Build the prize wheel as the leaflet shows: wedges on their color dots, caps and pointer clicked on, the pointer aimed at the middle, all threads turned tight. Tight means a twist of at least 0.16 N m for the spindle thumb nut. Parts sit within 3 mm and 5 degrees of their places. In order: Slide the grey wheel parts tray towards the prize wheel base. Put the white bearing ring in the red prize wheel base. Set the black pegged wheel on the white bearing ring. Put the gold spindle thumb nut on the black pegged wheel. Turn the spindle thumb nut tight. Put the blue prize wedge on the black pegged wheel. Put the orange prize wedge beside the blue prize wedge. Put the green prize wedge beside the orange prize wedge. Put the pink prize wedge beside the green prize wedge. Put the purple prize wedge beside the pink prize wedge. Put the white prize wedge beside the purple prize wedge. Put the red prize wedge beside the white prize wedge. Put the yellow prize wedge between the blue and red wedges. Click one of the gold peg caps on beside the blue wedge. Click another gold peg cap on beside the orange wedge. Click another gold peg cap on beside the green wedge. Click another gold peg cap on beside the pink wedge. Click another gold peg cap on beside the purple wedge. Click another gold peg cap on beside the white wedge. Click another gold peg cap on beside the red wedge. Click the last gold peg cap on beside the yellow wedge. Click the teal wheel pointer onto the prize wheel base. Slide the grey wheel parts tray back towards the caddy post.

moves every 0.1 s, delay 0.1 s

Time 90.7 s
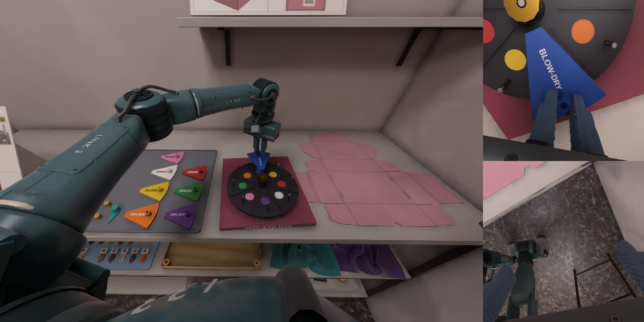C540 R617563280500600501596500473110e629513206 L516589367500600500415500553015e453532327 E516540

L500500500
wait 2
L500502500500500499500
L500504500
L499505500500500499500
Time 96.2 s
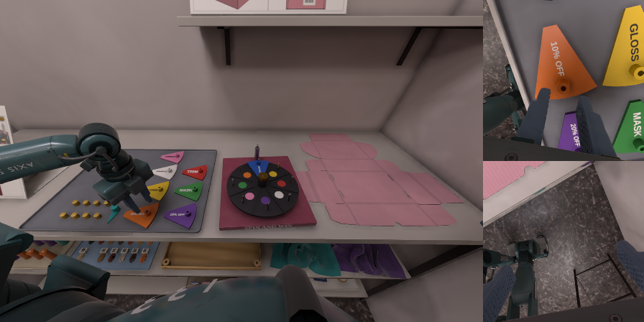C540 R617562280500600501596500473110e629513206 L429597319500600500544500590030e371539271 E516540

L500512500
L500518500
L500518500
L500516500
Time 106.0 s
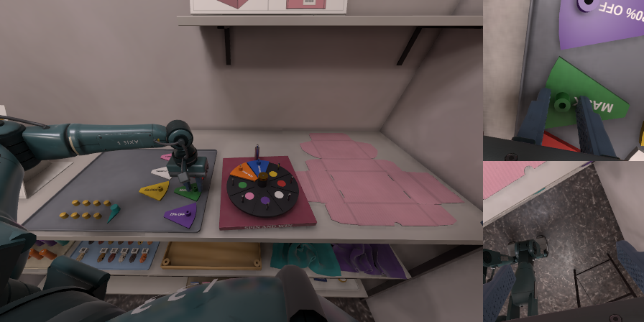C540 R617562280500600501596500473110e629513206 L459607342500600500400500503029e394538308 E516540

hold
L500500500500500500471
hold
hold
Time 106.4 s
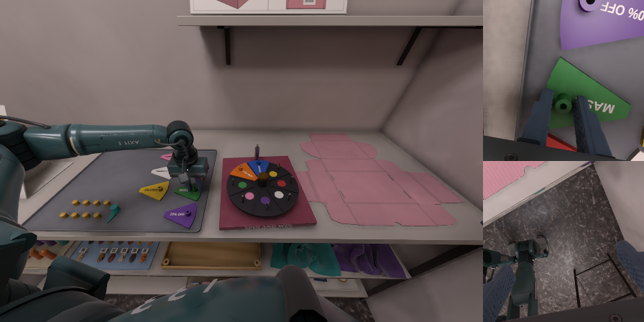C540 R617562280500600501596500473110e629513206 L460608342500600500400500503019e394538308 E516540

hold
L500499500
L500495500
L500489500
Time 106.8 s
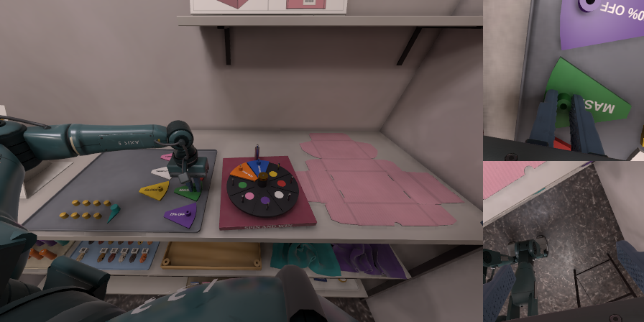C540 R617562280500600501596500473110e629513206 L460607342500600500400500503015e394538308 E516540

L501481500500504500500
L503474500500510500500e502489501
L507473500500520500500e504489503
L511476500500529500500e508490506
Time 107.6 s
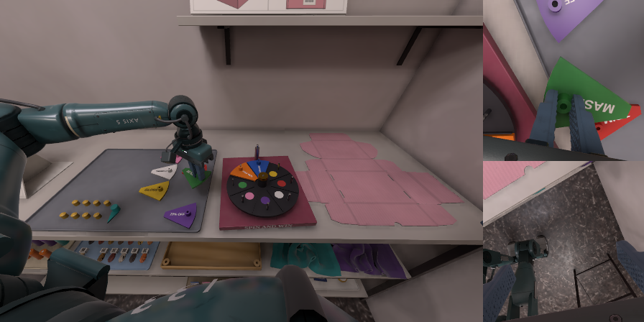C540 R617562280500600501596500473110e629513206 L467591342500600500422500563015e398532310 E516540

L516491499500543500500
L516493500500544500500
L516495500500544500500
L517496500500544500500e513496508
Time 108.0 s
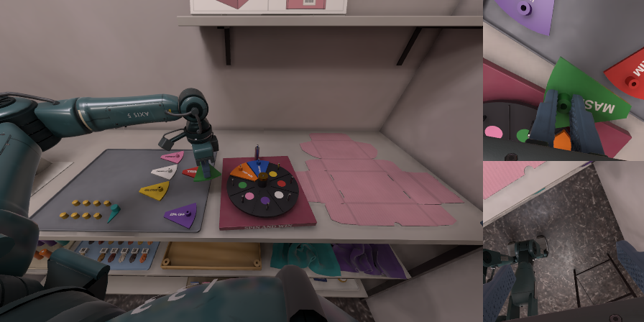C540 R617562280500600501596500473110e629513206 L473587342500600500474500597015e403531314 E516540

L517496499500544500500e514495508
L516497499500544499500
L516498499500544499500
L516500500500544500500
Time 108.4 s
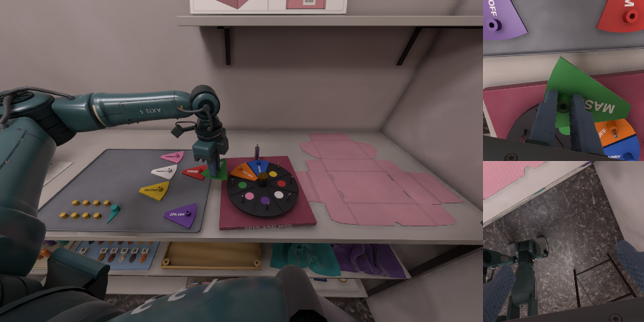C540 R617562280500600501596500473110e629513206 L480586342500600499537500593015e408530317 E516540

L516500501501544500500
L516501500501544500500
L515502499500541500500e513500506
L514503500500538500500e512498505
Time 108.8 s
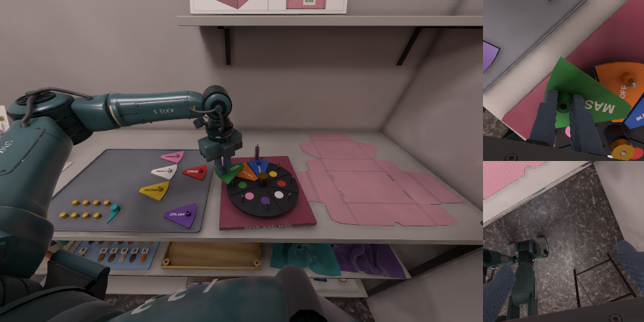C540 R617562280500600501596500473110e629513206 L487586342500600500585500553015e414531320 E516540

L512503500500532500500
L510503499500526500500
L507503500500519500500
L504504500500513500500
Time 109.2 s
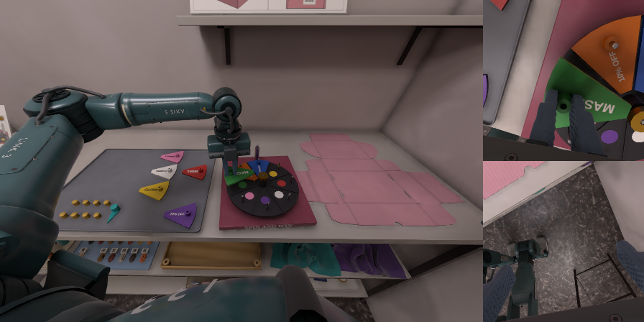C540 R617562280500600501596500473110e629513206 L492587341500600500599500512015e419531322 E516540

L503503500500507500500
hold
L500500500
hold
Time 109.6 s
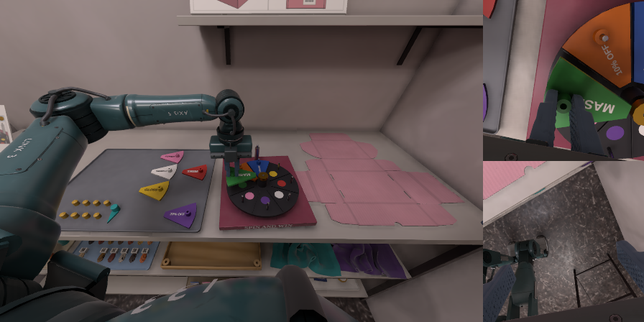C540 R617562280500600501596500473110e629513206 L493588341500600500600500503015e420532323 E516540

hold
L500501500
L500503499501500500500
L500505499
L500506500
L500506500
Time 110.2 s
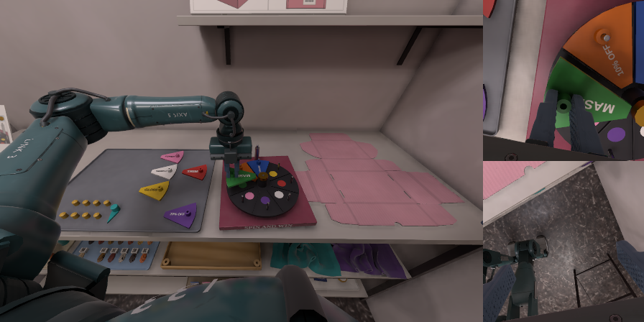C540 R617562280500600501596500473110e629513206 L493589341500600501600500503015e420532323 E516540

L500506500
L500505500
L500505500
L500506500
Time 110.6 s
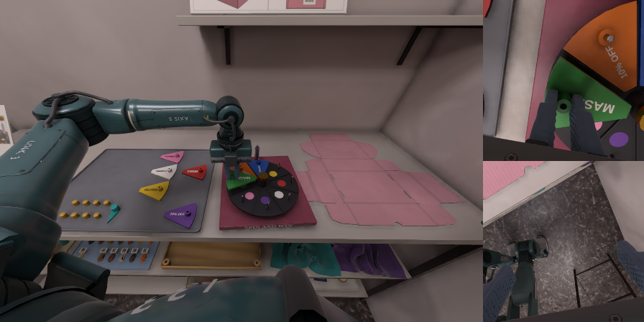C540 R617562280500600501596500473110e629513206 L493592341500600500600500503015e420533323 E516540

L500506500
L500506500
L500506500
L500506500
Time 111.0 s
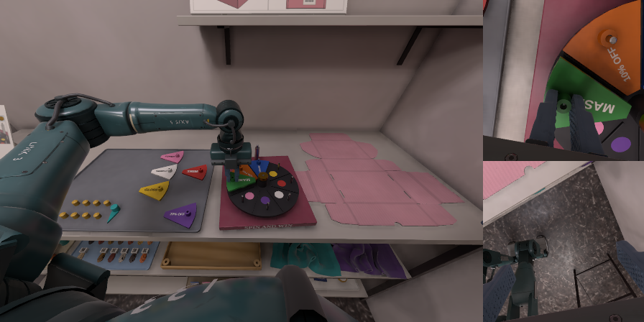C540 R617562280500600501596500473110e629513206 L493594341500600501600500503015e420535323 E516540

L500506500
L500506500
L500506500
L500505500
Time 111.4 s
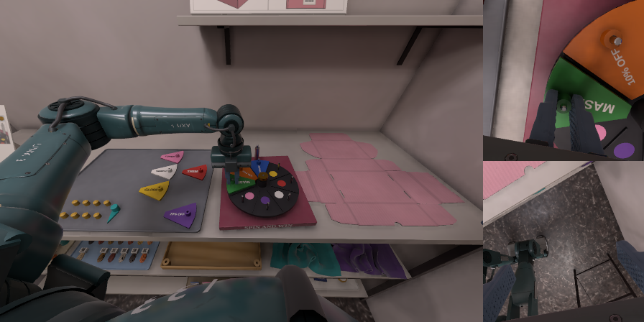C540 R617562280500600501596500473110e629513206 L493597341500600500600500503015e420536323 E516540

L500503500
hold
hold
L500501500500500500514
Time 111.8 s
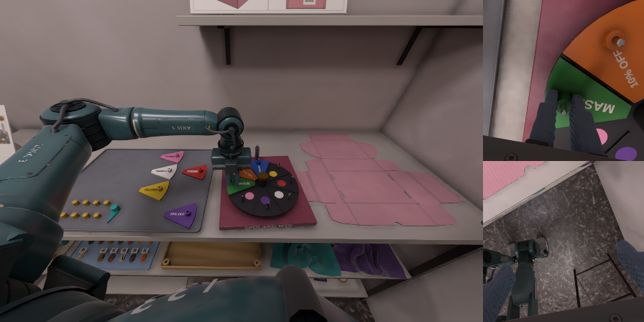C540 R617562280500600501596500473110e629513206 L493598341500600501600500503015e420536323 E516540

hold
hold
hold
L500497500
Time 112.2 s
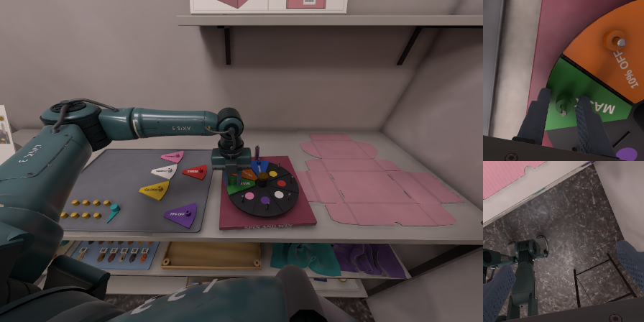C540 R617562280500600501596500473110e629513206 L493599341500600500600500503029e420537323 E516540

L500492500
L498485501500498500500
L494479505500494500500
L486476511500488500500
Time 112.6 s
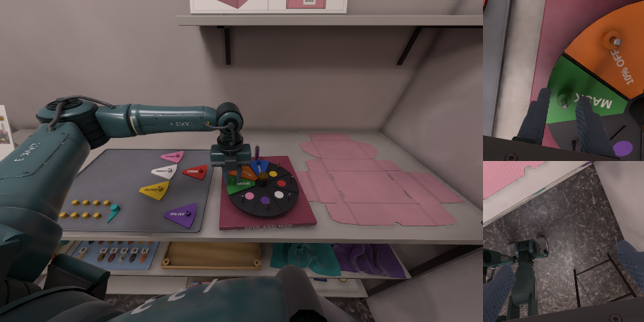C540 R617562280500600501596500473110e629513206 L492594342500600500600500505029e420535323 E516540

L475478519500478500500
L465484526500469500500
L458492532500463500500
L454498535500459500500e479498489
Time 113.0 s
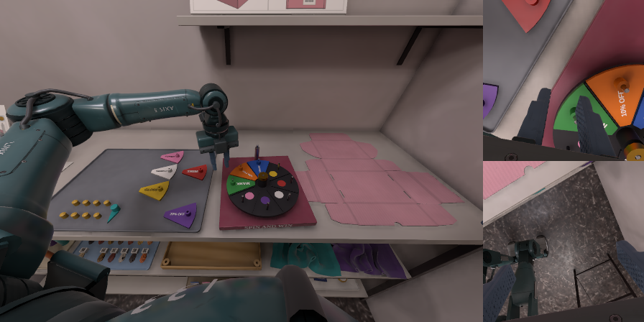C540 R617562280500600501596500473110e629513206 L481586350500600500592500540029e413532320 E516540

L454502535500458500500e482499490
L454504535500459500500e486501492
L453505535500459500500e488504493
L453506536500458500500e492504495
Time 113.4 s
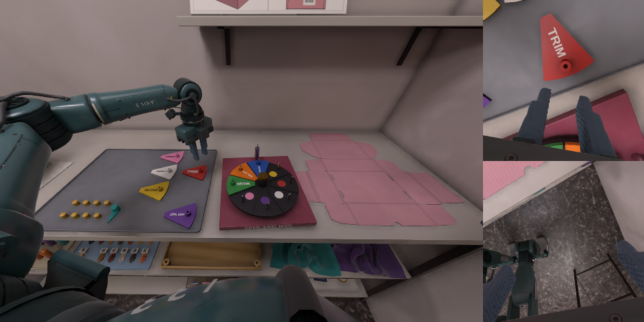C540 R617562280500600501596500473110e629513206 L461587365500600500553500585029e406532316 E516540

L454508535500458500500e496502497
L455510534500460500500
L459510532501464501500
L465511527501468501500
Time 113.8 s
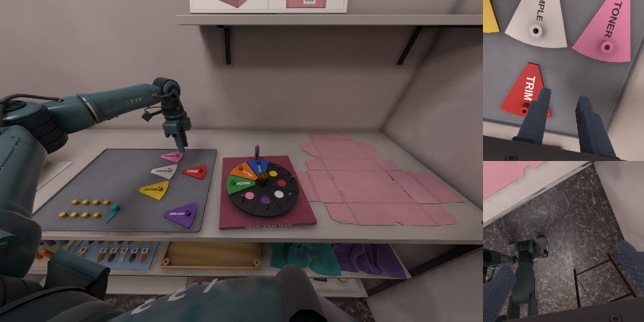C540 R617562280500600501596500473110e629513206 L441590380500600499496501600029e404533315 E516540

L472513522500474500500
L480513516500482500500
L488512510501489501500
L494509505501495501500
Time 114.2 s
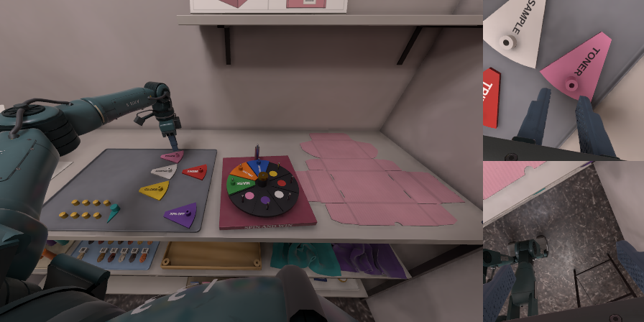C540 R617562280500600501596500473110e629513206 L431595388500600499462501593029e407536317 E516540

hold
L500501500500500500500
hold
L500500500
L500503501
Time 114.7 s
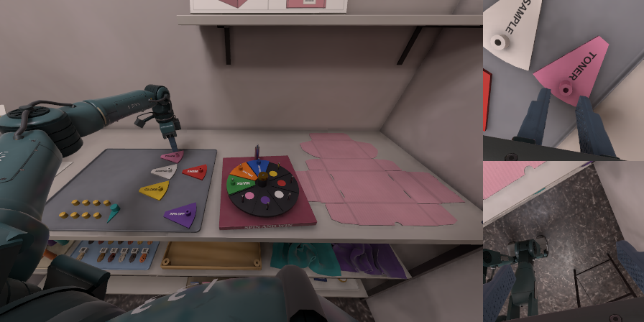C540 R617562280500600501596500473110e629513206 L430597389500600500460500592029e407537317 E516540

L500510502
L500517502
L500519502
L500517501
